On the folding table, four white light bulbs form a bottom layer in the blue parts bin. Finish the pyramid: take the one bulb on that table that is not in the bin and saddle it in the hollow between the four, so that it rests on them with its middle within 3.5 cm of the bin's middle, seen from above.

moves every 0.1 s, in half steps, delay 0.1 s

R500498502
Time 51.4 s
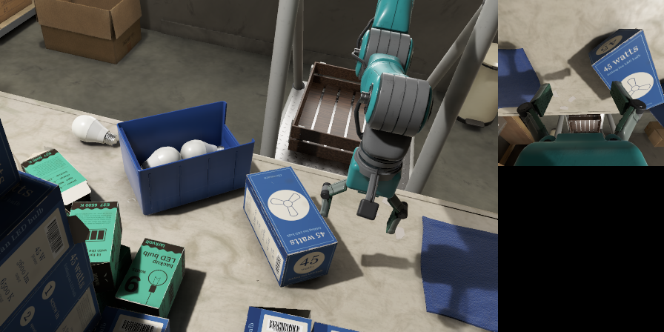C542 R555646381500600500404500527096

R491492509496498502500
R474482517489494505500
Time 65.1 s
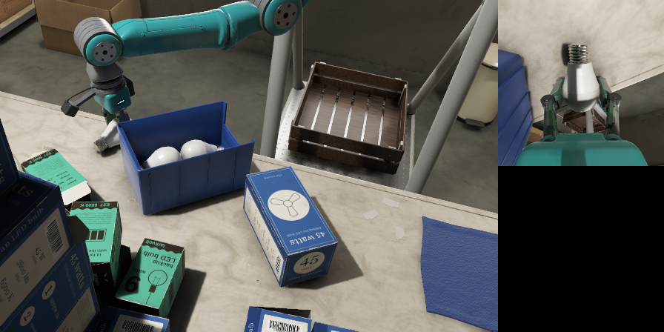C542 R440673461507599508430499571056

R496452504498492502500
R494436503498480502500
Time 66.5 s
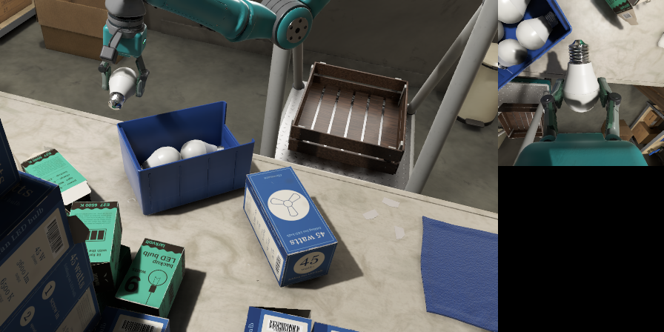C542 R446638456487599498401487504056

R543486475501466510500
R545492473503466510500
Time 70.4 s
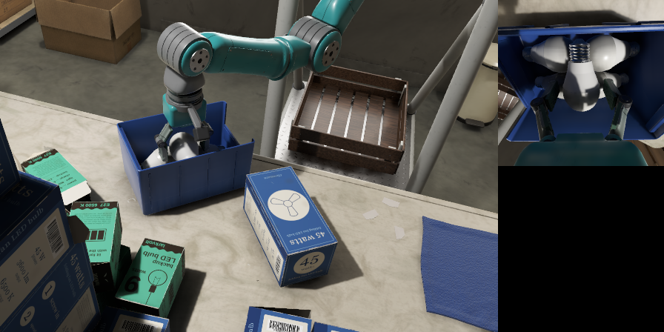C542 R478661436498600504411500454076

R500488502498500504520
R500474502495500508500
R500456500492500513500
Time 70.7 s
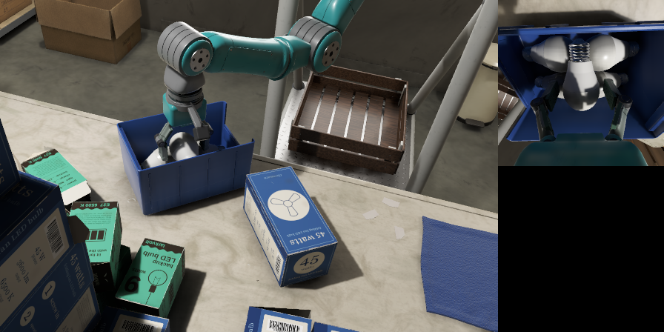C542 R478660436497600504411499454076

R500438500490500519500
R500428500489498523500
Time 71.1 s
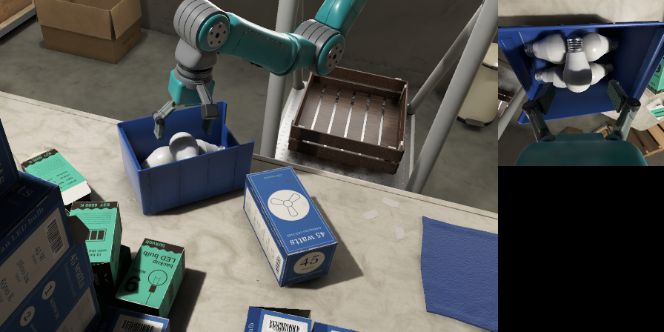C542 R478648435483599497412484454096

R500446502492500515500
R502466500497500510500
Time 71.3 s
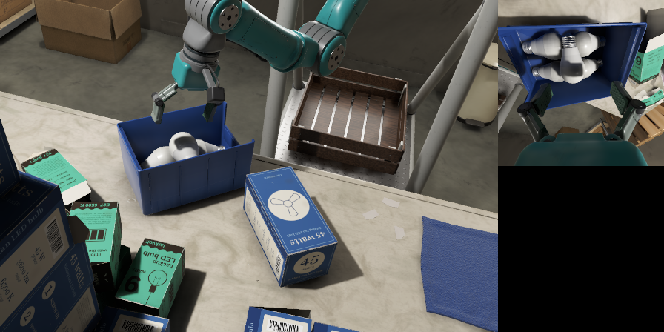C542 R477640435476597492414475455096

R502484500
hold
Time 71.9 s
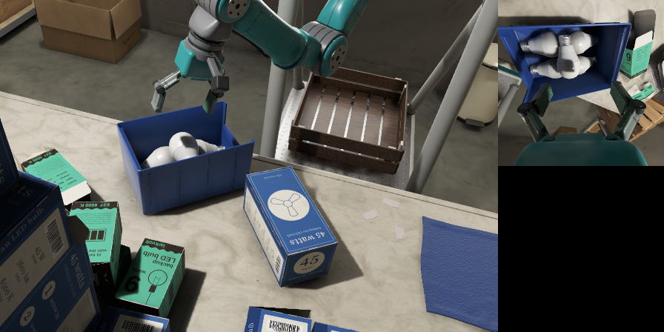C542 R477636435472596491415471456096

hold
hold
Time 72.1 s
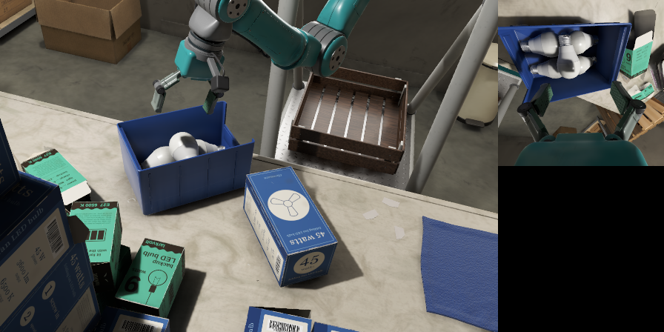C542 R477636435472596491415471456096

hold
hold
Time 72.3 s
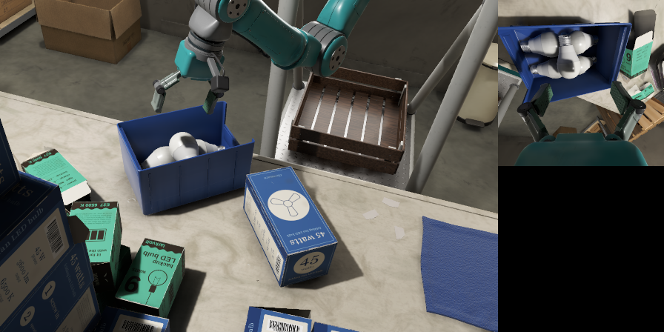C542 R477636435472596491415471456096

done
